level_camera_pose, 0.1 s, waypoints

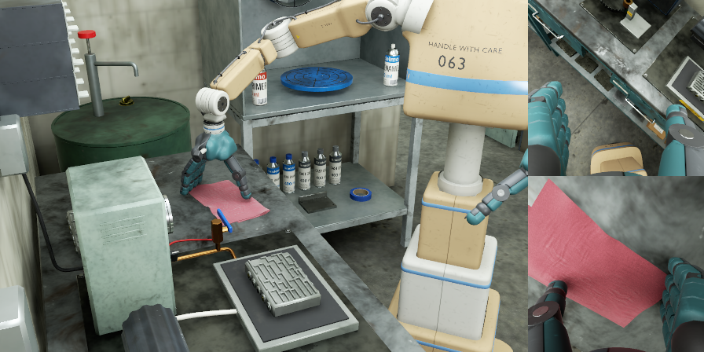R -156 804 1591, 0 100 0, -92 0 39, 156, tips 0 -94 180, 43 91 184, 14 91 184, -14 91 184, -43 91 184. L 478 589 949, -41 82 -40, -87 -21 46, 156, tips 0 97 180, 43 -93 183, 14 -93 183, -14 -93 183, -43 -93 183. Camera 837, -1 44 90, 100 2 0
R461701648500600500408500539156t500500500i500500500m500500500r500500500l500500500 L619647487459582460413479546156t500500500i500500500m500500500r500500500l500500500

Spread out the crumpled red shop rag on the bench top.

R461697648499600500408499539156t500501500i500499500m500499501l500499500 L620647487459582460413479545156
